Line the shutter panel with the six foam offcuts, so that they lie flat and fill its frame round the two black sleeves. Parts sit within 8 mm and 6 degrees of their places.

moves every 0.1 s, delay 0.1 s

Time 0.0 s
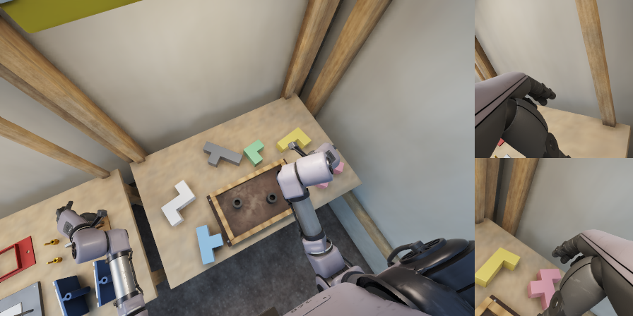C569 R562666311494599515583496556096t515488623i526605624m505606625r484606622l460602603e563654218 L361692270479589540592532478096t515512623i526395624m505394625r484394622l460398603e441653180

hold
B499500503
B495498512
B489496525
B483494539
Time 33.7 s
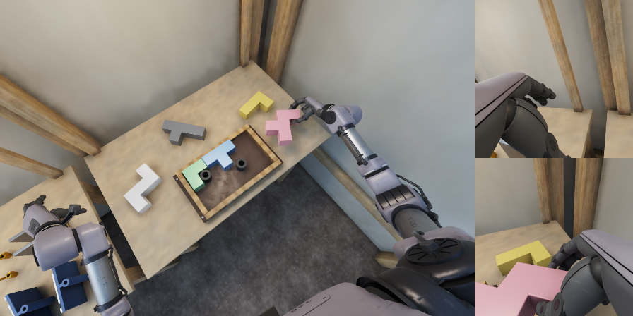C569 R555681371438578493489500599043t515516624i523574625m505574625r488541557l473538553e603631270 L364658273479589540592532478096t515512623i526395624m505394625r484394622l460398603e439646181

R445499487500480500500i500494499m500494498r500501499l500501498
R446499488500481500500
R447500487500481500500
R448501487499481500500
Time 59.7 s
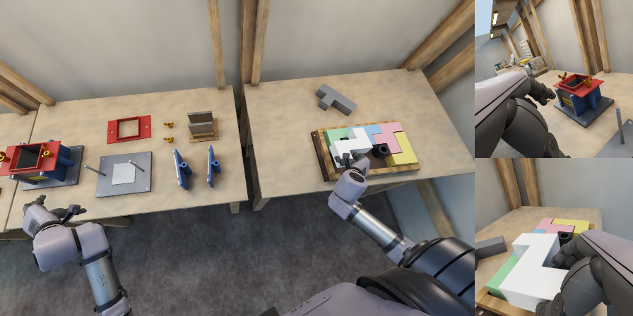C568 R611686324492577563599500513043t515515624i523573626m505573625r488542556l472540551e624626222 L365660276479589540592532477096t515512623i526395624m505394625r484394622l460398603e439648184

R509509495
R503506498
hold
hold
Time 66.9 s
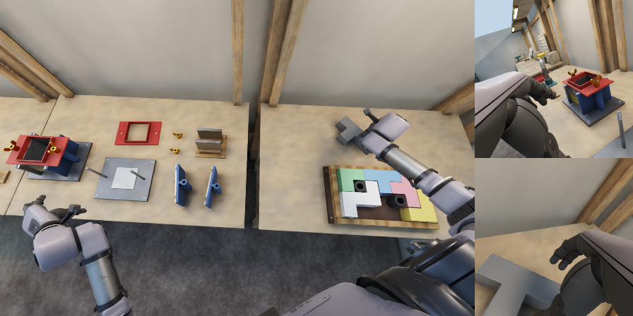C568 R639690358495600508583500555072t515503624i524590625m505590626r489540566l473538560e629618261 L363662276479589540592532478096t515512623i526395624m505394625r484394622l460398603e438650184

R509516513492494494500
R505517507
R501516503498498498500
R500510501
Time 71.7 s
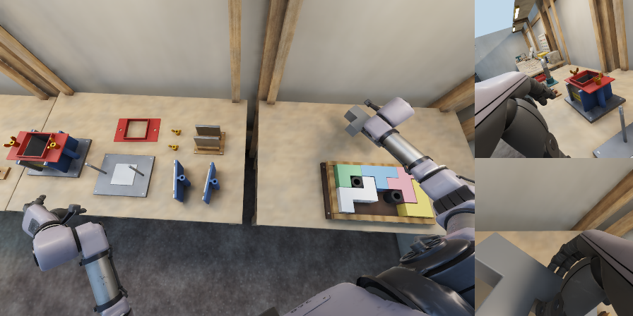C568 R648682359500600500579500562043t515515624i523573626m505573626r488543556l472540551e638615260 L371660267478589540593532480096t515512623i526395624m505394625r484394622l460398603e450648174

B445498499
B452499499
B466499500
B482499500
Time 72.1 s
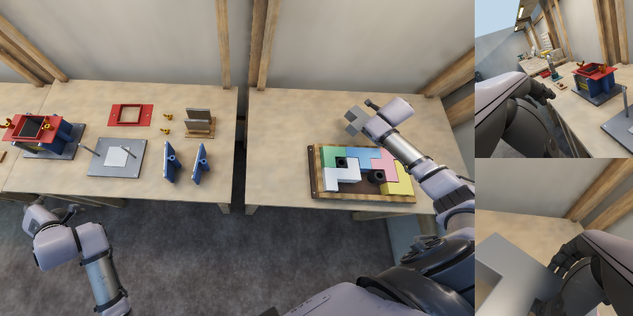C568 R641683354500600500580500559043t515515624i523573626m505573626r488543556l472540551e627615258 L361660270480589540592532477096t515512623i526395624m505394625r484394622l460398603e436648177

hold
hold
hold
hold
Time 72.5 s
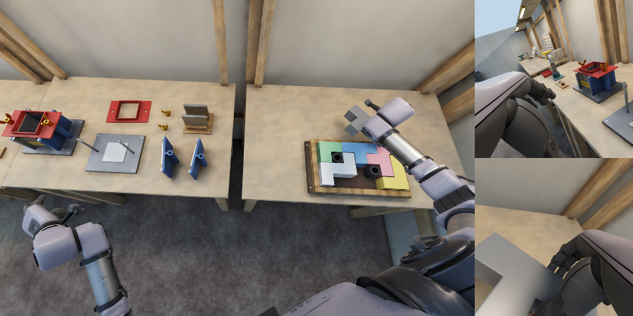C569 R641682357500600500580500560043t515515624i523573626m505573626r488543556l472540551e627614261 L362659273479589540592532477096t515512623i526395624m505394625r484394622l460398603e436647181

hold
hold
R492500498500497500500
R485499497500493500500
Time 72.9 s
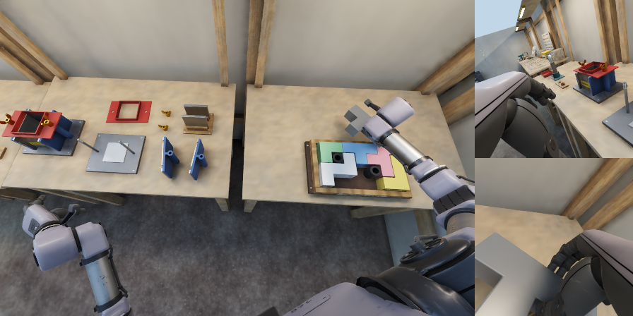C569 R640682357500600500580500561043t515515624i523573626m505573626r488543556l472540551e627614261 L362660272479589540592532477096t515512623i526395624m505394625r484394622l460398603e436647180

R482499496500488500500t500513499m500494498l500501500
R483500497500484500500
R485500497500481500500
R486500497500480500500
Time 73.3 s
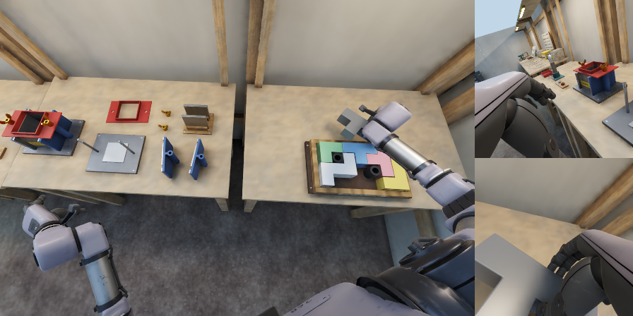C569 R633682355501600500565500576043t514514625i523573626m505573626r488543556l472541551e631611258 L362660272479589540592532477096t515512623i526395624m505394625r484394622l460398603e436647180

R488500497500480501500
R488500498500480501500
R487499498500480501500
R487500497500480500500
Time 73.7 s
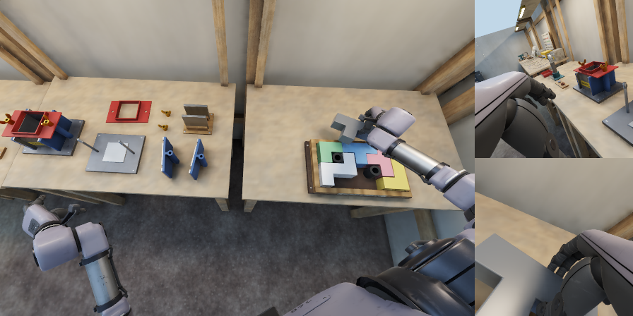C569 R628681354500600500541500591043t514514625i523573626m505573626r488543556l472541551e635603256 L362660272479589540592532477096t515512623i526395624m505394625r484394622l460398603e436647180

R488500497500480500500
R488500497500480500500
R488500498500480501500
R487500498500479500500
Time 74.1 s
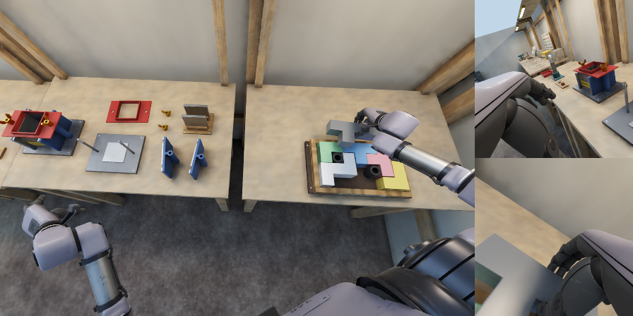C569 R623682353500600500513500599043t514514625i523573626m505573626r488543556l472541551e638597257 L362660272479589540592532477096t515512623i526395624m505394625r484394622l460398603e436647180

R488500497500480500500
R488499497500480500500
R488500496500480501500
R488500495500480501500
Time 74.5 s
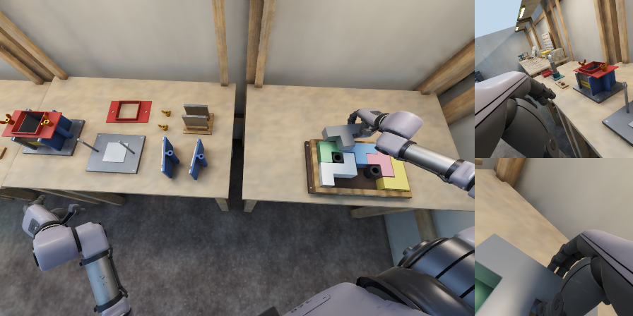C569 R618681352500600500484500599043t514514625i523573626m505573626r488543556l472541551e639593259 L362660272479589540592532477096t515512623i526395624m505394625r484394622l460398603e436647180

R489500494499480500500
R489499494500479500500
R490499493500480500500
R491500491500480500500
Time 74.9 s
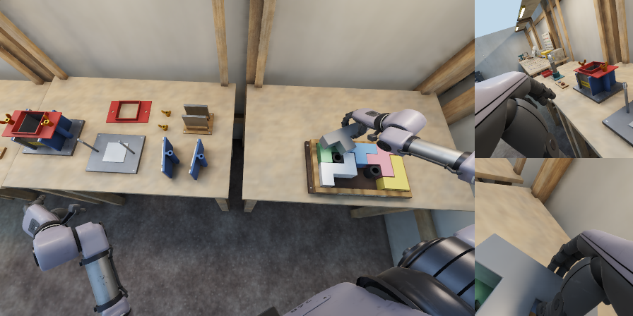C569 R613681349500600501457499590043t514514625i523573626m505573626r488543556l472541551e640586263 L362660272479589540592532477096t515512623i526395624m505394625r484394622l460398603e436647180

R492500490499480500500t502513498
R493500489499479500500
R493500488499479500500
R493499488499479500500
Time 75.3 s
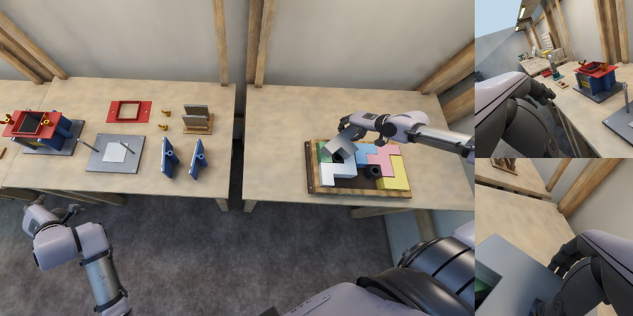C569 R610682345500600500433500574043t515515624i523573626m505573626r488543556l472541551e639579269 L362660272479589540592532477096t515512623i526395624m505394625r484394622l460398603e436647180

R495499487499479500500
R497499487500479500500
R498500487500479500500
R499500487499480500500
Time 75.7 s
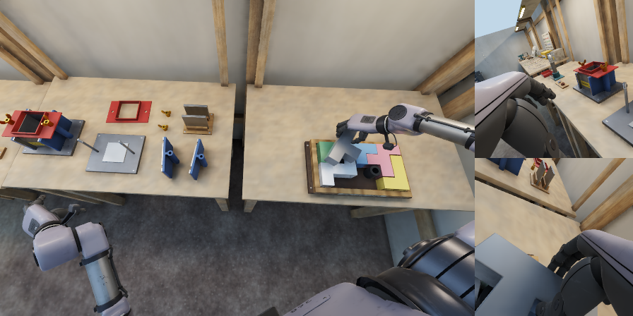C569 R609682340501600501414500551043t515515624i523573626m505573626r488543556l472541551e638579270 L362660272479589540592532477096t515512623i526395624m505394625r484394622l460398603e436647180

R500500487499480500500
R502500487500480500500
R502500487500480500500
R502500487500479500500
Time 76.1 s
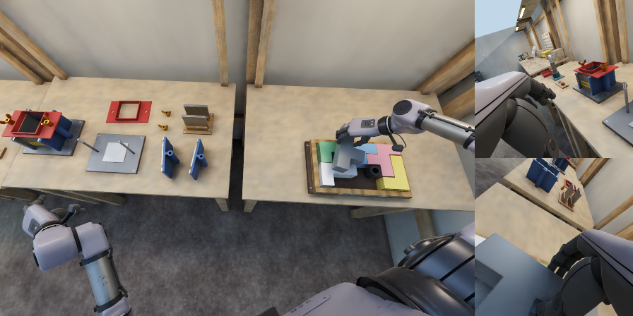C569 R609681335500600501403500525043t515515624i523573626m505573626r488543556l472541551e638583269 L362660272479589540592532477096t515512623i526395624m505394625r484394622l460398603e436647180

R502500487499480500500
R503500487499480500500
R504500487499480500500
R504500487500480500500
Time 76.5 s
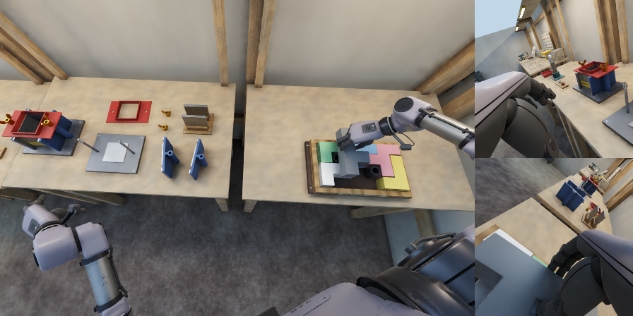C569 R610682329500600500400500496043t515515624i523573626m505573626r488543556l472541551e637588268 L362660272479589540592532477096t515512623i526395624m505394625r484394622l460398603e436647180

R504500488500480500500
R504499488500480500500
R504500488500480500500
R505500488499479500500
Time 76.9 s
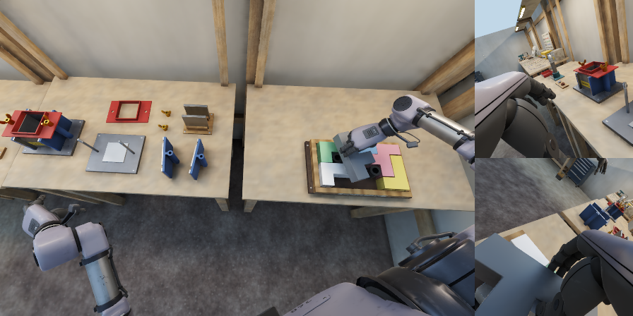C569 R611681324500600501405500468043t515515624i523573626m505573626r488543556l472541551e637591267 L362660272479589540592532477096t515512623i526395624m505394625r484394622l460398603e436647180

R505500488499479500500
R504500488500480499500
R504500488500480499500
R505500488500480500500
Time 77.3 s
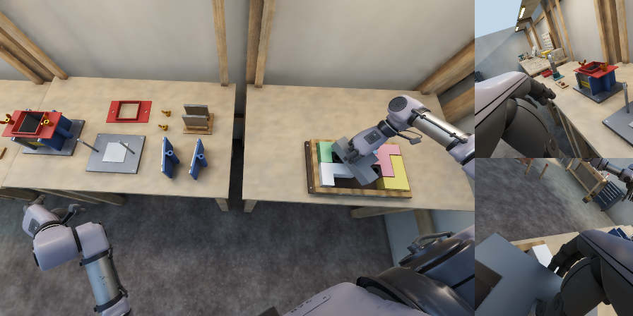C569 R613682319500600501419500442043t515515624i523573626m505573626r488543556l472541551e636594267 L362660272479589540592532477096t515512623i526395624m505394625r484394622l460398603e436647180

R505500488500480500500
R505500488500480500500
R504500488499480500500
R504500487499480500500
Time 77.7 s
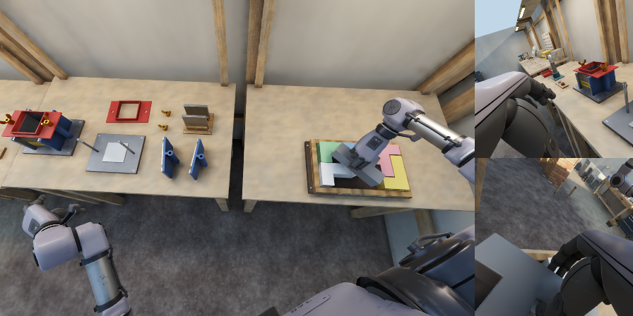C569 R615682315499600500439500421043t515515624i523573626m505573626r488543556l472541551e635596266 L362660272479589540592532477096t515512623i526395624m505394625r484394622l460398603e436647180

R504500488500480499500
R505500488500480499500
R505501488500480500500
R505501488500480500500
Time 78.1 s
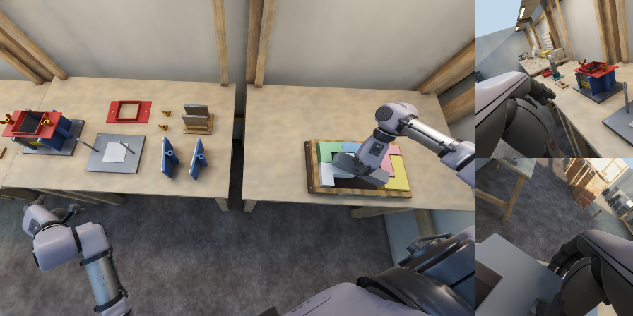C569 R617682310500600500464500407043t515515624i523573626m505573626r488543556l472541551e636596265 L362660272479589540592532477096t515512623i526395624m505394625r484394622l460398603e436647180

R505501488500482500500t500513499m500495499
R504501488499484500500
R504502487499486500500
R505503487500489500500
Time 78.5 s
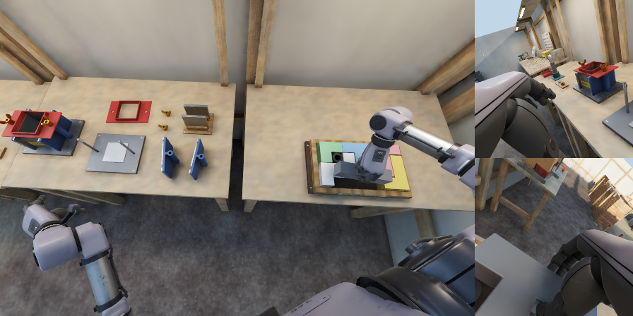C569 R619682304500600500487500401043t514515625i523573626m505573626r488543556l472541551e637594263 L362660272479589540592532477096t515512623i526395624m505394625r484394622l460398603e436647180

R504505490500493500500
R504506492
R501505495500499500500
hold
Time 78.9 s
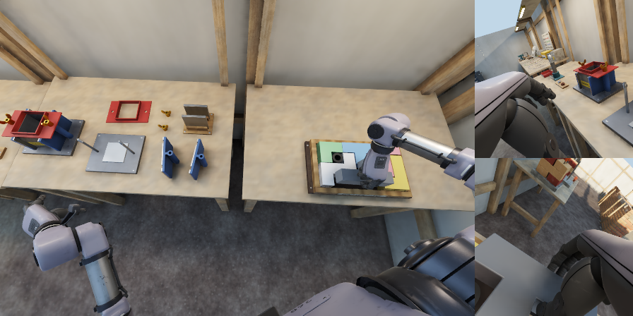C569 R620685301499600500493500400043t514515625i523573626m505573626r488543556l472541551e638592262 L362660272479589540592532477096t515512623i526395624m505394625r484394622l460398603e436647180

hold
hold
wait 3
R500500501
hold
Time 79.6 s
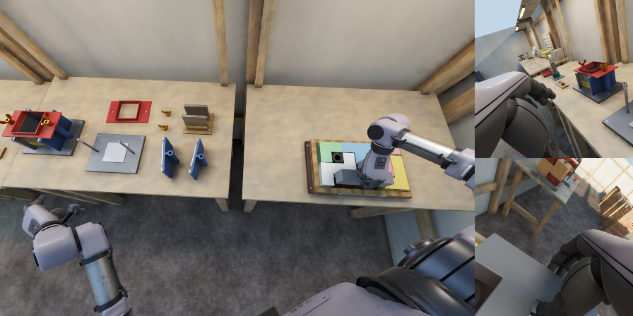C569 R620684301500600500493500400043t514515625i523573626m505573626r488543556l472541551e638593262 L362660272479589540592532477096t515512623i526395624m505394625r484394622l460398603e436647180

hold
Rt502513498
hold
R500501499500500498500
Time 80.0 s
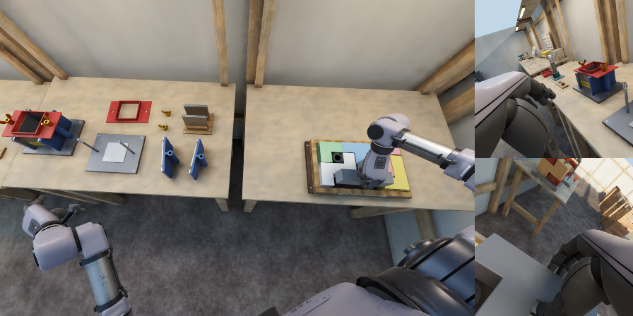C569 R620685301500600500493500400043t515515625i523573626m505573626r488543556l472541551e638593262 L362660272479589540592532477096t515512623i526395624m505394625r484394622l460398603e436647180

R501504496500500496500
R501506496500500496500
R500507497
R500508500
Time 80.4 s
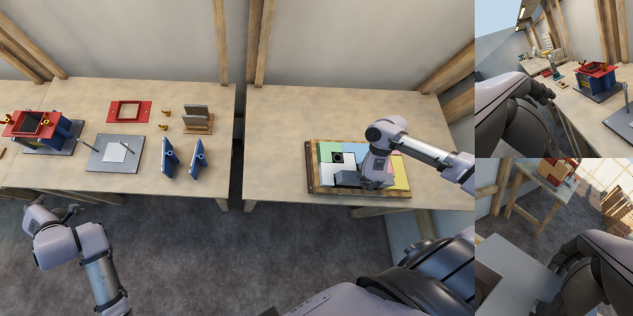C569 R621686300504600500493500400043t515515625i523573626m505573626r488543556l472541551e637597260 L362660272479589540592532477096t515512623i526395624m505394625r484394622l460398603e436647180

R500511500
R500513501
R500515502
R500515503501499499500
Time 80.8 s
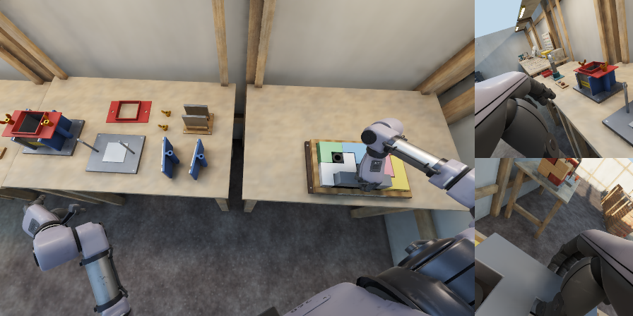C569 R621691300504600500493500400043t515515624i523573626m505573626r488543556l472541551e633607257 L362660272479589540592532477096t515512623i526395624m505394625r484394622l460398603e436647180

R500514501
R500512500
R500509499500500500500
R500506500
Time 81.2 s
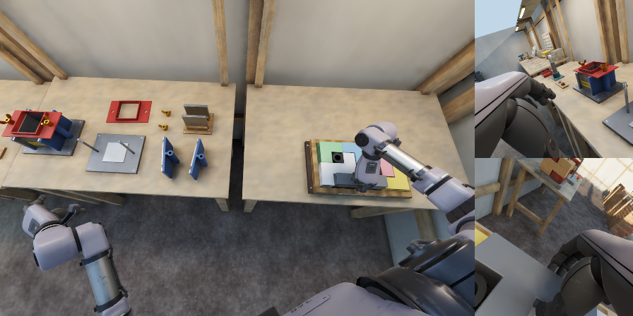C569 R621696301505600500494501400043t515515624i523573626m505573626r488543556l472541551e630614255 L362660272479589540592532477096t515512623i526395624m505394625r484394622l460398603e436647180

hold
R500501500
hold
hold
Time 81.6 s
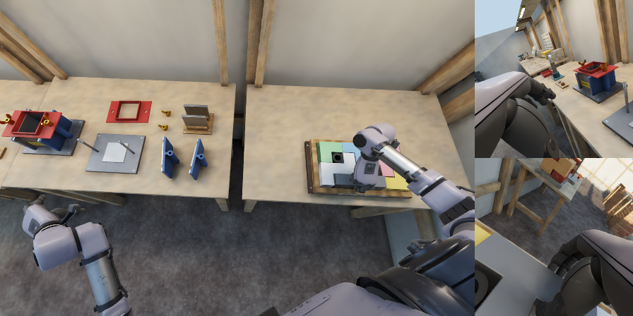C569 R621697301505600501494501400043t515515624i523573626m505573626r488543556l472541551e629615255 L362660272479589540592532477096t515512623i526395624m505394625r484394622l460398603e436647180

hold
R500501500t501510499i500495499m500496499
Rt500503500i500498500m500499500
Rt500499500i500501500m500501500
hold
Rt500499500i500501500m500501500
R500499500t500499500
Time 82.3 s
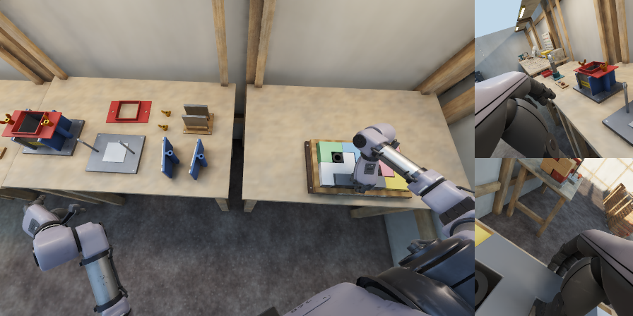C569 R621697301505600501494501400046t515514624i523575626m505575626r488543556l472541551e629615255 L362660272479589540592532477096t515512623i526395624m505394625r484394622l460398603e436647180

R500486500499500498500t500496500i500503500m500503500
R499471500499500495500t500493500i501508500m500508500r500499503l500499502
R499456499499500489500t500492499i501510499m500511499r500499505l501498505
R497452496499500485500t500491500i501511499m500511499r500499505l501497505
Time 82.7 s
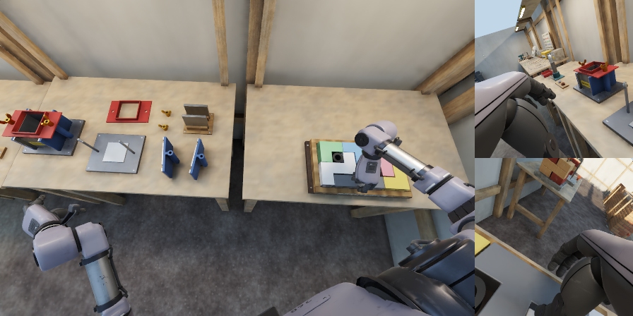C569 R621690301509600500494501400057t515508625i524580626m505580626r488542557l472540552e635604258 L362660272479589540592532477096t515512623i526395624m505394625r484394622l460398603e436647180

R495454491499500484500i501508500m500508499r500499506l500498506
R495462487498501486500t500497500r500499505
R493472481498501487500t500501500m500502500r500499504l500500503
R491485475498500488500
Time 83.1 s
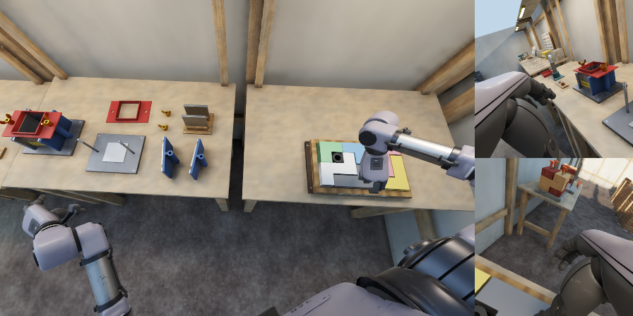C569 R620672297531595499494501400073t515501624i524590626m505590625r489541564l473537558e639579269 L362660272479589540592532477096t515512623i526395624m505394625r484394622l460398603e436647180

R491495473499500491500e496478514
R493500477499501495500t500501500e497487509
R497499487499500497500e498493505
hold
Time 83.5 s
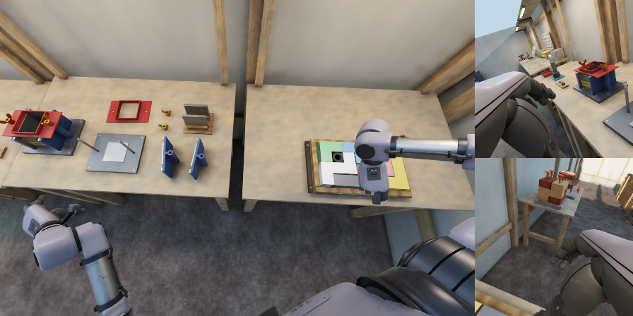C569 R617670287542591498494500400072t515503624i524590626m505591625r489540566l473537559e638573273 L362660273479589540592532477096t515512623i526395624m505394625r484394622l460398603e436647180

hold
R500500501
hold
hold
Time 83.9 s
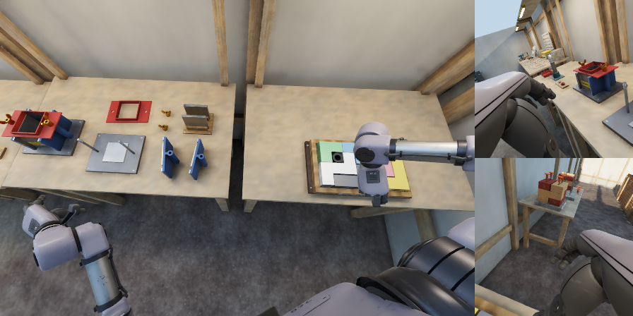C569 R617670286542591497494500400072t515503624i524590626m505591625r489540566l473537559e638574272 L362660272479589540592532477096t515512623i526395624m505394625r484394622l460398603e436647180

hold
hold
hold
hold
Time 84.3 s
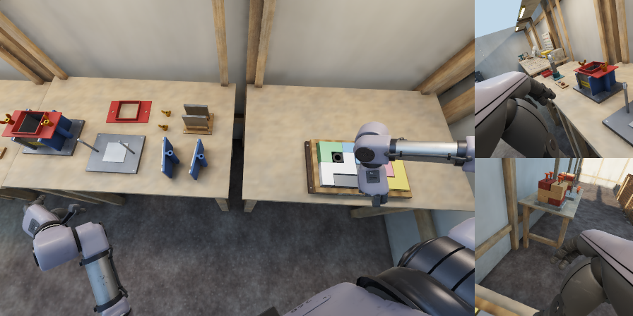C569 R617670286542591497494499400072t515503624i524590626m505591625r489540566l473537559e638574272 L362660272479589540592532477096t515512623i526395624m505394625r484394622l460398603e436647180

hold
hold
hold
hold
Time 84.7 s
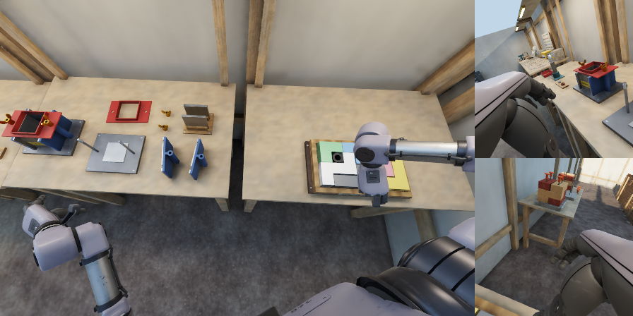C569 R617670286542591497494499400072t515503624i524590626m505591625r489540566l473537559e638574272 L362660272479589540592532477096t515512623i526395624m505394625r484394622l460398603e436647180

done
